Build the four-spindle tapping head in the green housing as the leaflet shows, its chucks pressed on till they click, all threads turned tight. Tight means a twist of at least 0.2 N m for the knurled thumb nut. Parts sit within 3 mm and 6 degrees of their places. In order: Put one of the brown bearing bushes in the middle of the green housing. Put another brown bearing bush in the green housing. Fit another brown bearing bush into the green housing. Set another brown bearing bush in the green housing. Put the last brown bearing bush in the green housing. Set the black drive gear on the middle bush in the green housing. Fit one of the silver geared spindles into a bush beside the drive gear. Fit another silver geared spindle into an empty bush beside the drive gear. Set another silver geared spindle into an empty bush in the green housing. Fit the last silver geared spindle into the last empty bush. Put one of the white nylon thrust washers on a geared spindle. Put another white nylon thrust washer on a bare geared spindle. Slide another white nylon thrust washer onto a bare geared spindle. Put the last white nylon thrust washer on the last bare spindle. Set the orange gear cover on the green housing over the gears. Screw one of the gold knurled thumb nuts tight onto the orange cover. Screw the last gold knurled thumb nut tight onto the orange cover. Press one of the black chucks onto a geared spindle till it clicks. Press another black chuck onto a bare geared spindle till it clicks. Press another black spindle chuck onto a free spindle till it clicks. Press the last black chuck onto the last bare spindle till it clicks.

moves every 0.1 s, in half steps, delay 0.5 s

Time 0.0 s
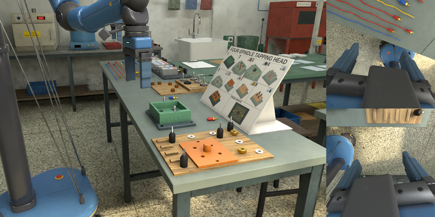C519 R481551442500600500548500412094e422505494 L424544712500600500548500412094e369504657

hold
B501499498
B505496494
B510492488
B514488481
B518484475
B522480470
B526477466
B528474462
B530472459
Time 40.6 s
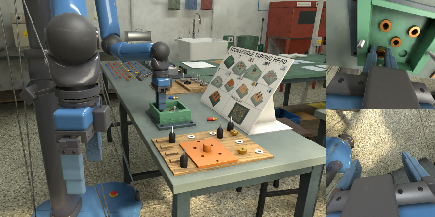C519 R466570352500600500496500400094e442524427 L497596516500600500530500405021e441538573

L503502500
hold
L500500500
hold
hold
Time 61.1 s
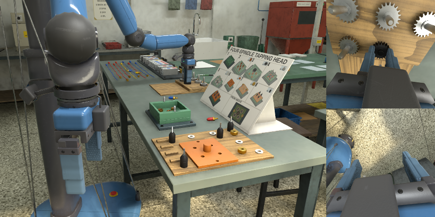C519 R466570352500600500496500400094e442524427 L535597636500600500530500405028e465530600

hold
L500480500
L500458497
L509440485
L517434469
L523452452
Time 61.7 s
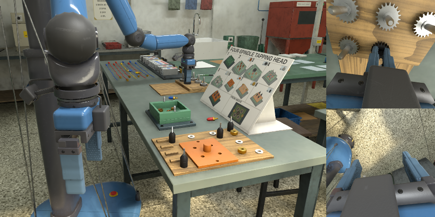C519 R466570352500600500496500400094e442524427 L535597637500600500530500405013e465530600

L526478435
L513492415500500500500
L496496400
L481498393
L475498396
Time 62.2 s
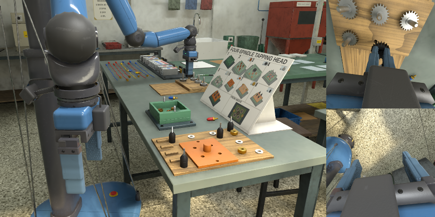C519 R466570352500600500496500400094e442524428 L539583630500600500530500405013e466530598

L471498396
L471498396
L469498398
L469498398
L466498397
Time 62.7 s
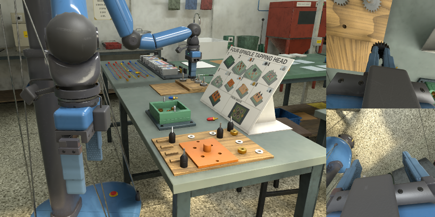C519 R466570352500600500496500400094e442524428 L537582604500600500530500405013e459534588

L465498398
L465498398
L465498398
L465498398
L465498398
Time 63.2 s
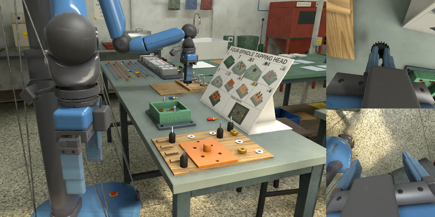C519 R466570352500600500496500400094e442524428 L528582576500600501530500405013e450537581

L465498398
L466498397
L466498397
L466498397
L468502403
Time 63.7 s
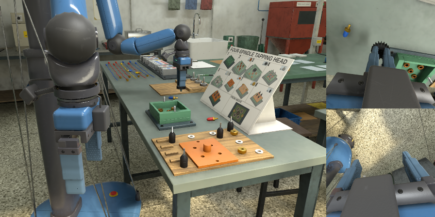C519 R466570352500600500496500400094e442524428 L519581548500600501530500405013e446537577

L471508414
L481518439
L489526466
L496530488
L499528498
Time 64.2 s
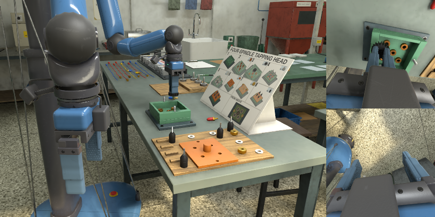C519 R466570352500600500496500400094e442524428 L509582520500600501530501405013e448536569

L501516502
L500504500
hold
hold
L500508500
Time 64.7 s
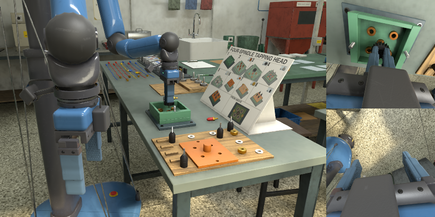C519 R466570352500600500496500400094e442524428 L506589511500600500530500405013e448536566

L500518500
L501520502
L500518500
L498510501
hold
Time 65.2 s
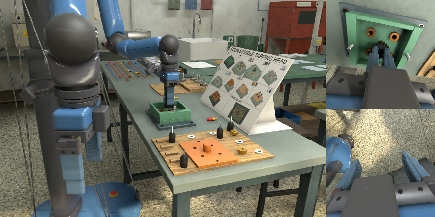C519 R466570352500600500496500400094e442524427 L506590511500600500530500405013e448536566

L500500500
hold
L500500500500502500513
hold
hold
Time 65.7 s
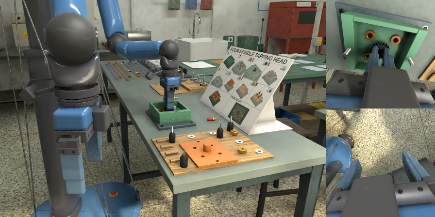C519 R466570352500600500496500400094e442524427 L506594511500600500530500405013e448536567

hold
hold
hold
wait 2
L501488504
L504476512
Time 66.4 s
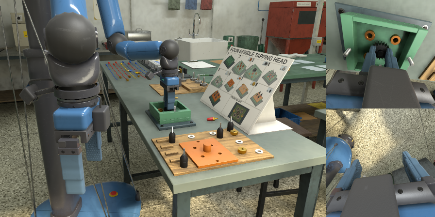C519 R466570352500600500496500400094e442524428 L506594511500600500529500404026e448536566

L519472541
L532476571
L540482591
L544488600
L545490601
L545492601
L545492601502498499500
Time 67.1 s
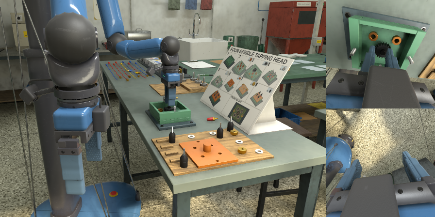C519 R466570352500600500496500400094e442524427 L509589517500600500529500404026e448536570

L545490601
L545490601
L545492601
L547490600
L547490600
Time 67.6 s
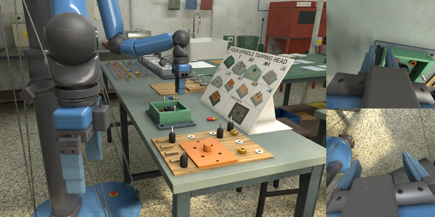C519 R466570352500600500496500400094e442524427 L521586544500600499530499404026e448537576

L545490601
L545490601
L547490600
L547490600
L545490601
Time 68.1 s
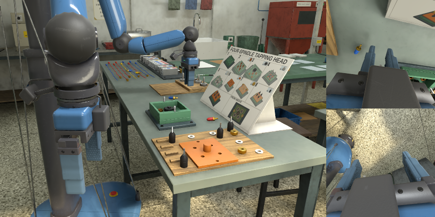C519 R466570352500600500496500400094e442524427 L533584572500600499530499405026e456535581

L545490601
L546492599
L541494592
L533498573
L522504549
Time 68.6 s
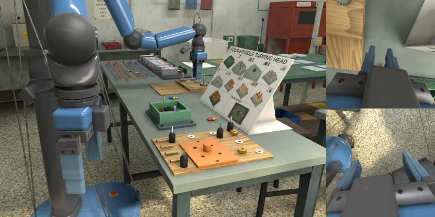C519 R466570352500600500496500400094e442524427 L546581600500600500530500405026e469530589

L510514523
L502520506
L500514500
hold
hold
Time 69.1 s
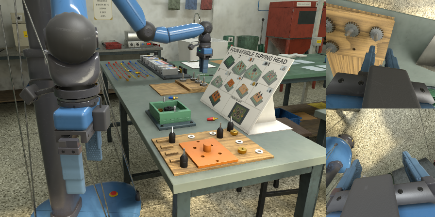C519 R466570352500600500496500400094e442524427 L557580623500600500530500405026e481522599

hold
hold
L500512500
L498526501
L498538501
L500544500
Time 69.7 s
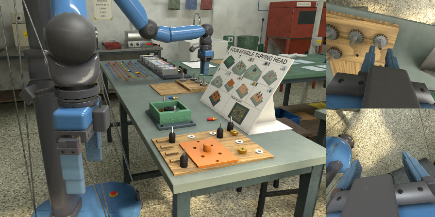C519 R466570352500600500496500400094e442524427 L558583625500600500530500405026e482522600

L500538500
L500524500
L500512500
hold
hold
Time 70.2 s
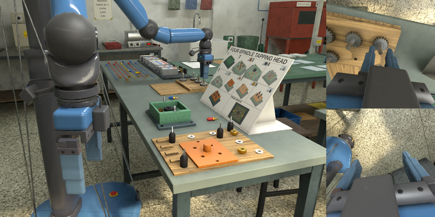C519 R466570352500600500496500400094e442524427 L557591625500600500530500405026e482521600

L498498501500500500474
hold
hold
hold
hold
hold
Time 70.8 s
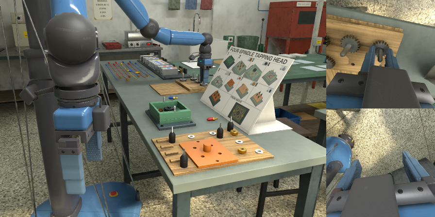C519 R466570352500600500496500400094e442524427 L558595625500600500530500405026e483521600

hold
hold
L499482498
L498462497
L484450489
L469450479
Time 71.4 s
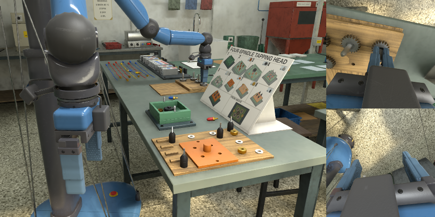C519 R466570352500600500496500400094e442524427 L557595625500600500530500405010e483521600

L456468463
L451484447
L452494428
L456496413
L457496405
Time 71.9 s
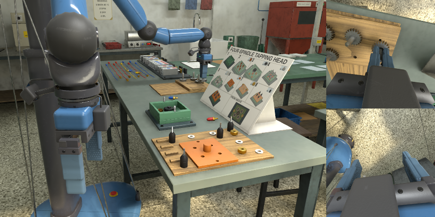C519 R466570352500600500496500400094e442524428 L554585623500600500530500405010e478525598

L458494403
L461494404
L461494404
L464494404
L466496403
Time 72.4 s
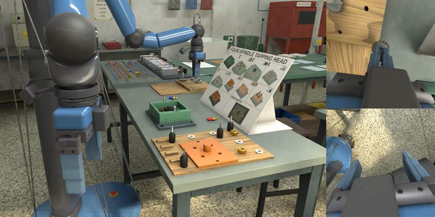C519 R466570352500600500496500400094e442524428 L541583603500600500530500405010e463533588

L464496401
L464494401
L466494403
L466494403
L464494401
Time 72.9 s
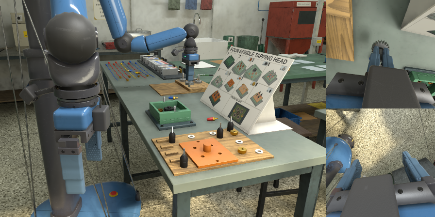C519 R466570352500600500496500400094e442524428 L531581576500600501530500405010e452536581

L466494403
L467496402
L467496402
L469500408
L472506418
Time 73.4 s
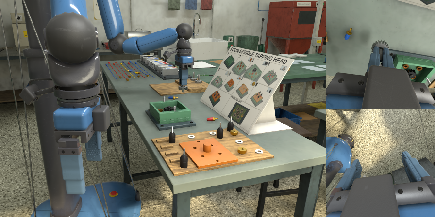C519 R466570352500600500496500400094e442524428 L521580549500600501530501405010e447537576

L482516443
L491526472
L497530490
L499526498
L500516500
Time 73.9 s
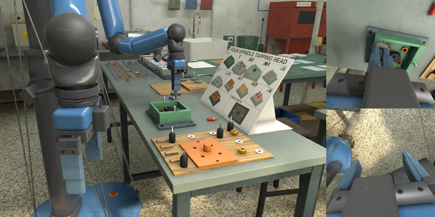C519 R466570352500600500496500400094e442524428 L512580524500600501530500405010e448536570

L500504500
hold
hold
L500508500
L500518500
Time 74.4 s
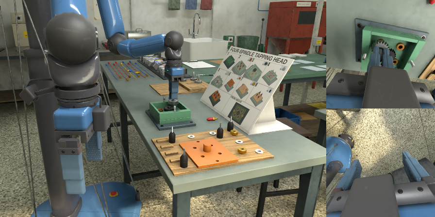C519 R466570352500600500496500400094e442524428 L510587520500600500530500405010e448536569

L498520501
L498518501
L500510500
L500502500
hold
hold
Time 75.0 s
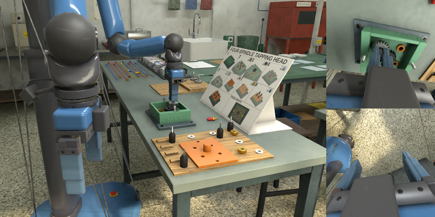C519 R466570352500600500496500400094e442524427 L511590520500600500530500405010e448536570

L500502500500500500517
hold
hold
hold
hold
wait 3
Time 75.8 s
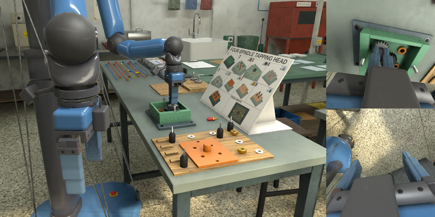C519 R466570352500600500496500400094e442524428 L510592520500600500530500405010e448536570

L502484503
L510472507
L533472517
L556480533
L561486554
L555492574
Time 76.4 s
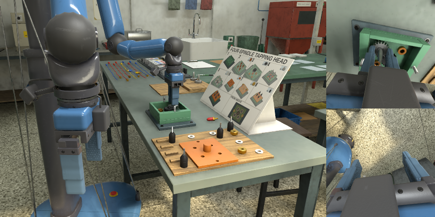C519 R466570352500600500496500400094e442524427 L510592520500600500530500405027e448536570

L547492590
L540492601
L535492604
L531494605
L528494605
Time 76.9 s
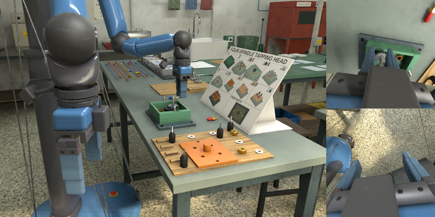C519 R466570352500600500496500400094e442524427 L522586529500600500530500405027e454535570

L528494605
L528492605
L526492606
L523494606
L523494606
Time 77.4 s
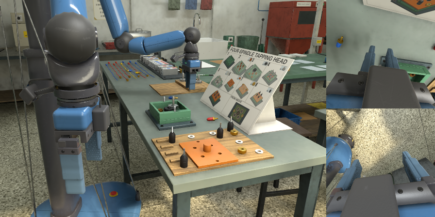C519 R466570352500600500496500400094e442524427 L532584557500600499530499405027e456535577

L523492606
L522494607
L523494606
L525492607
L525492607
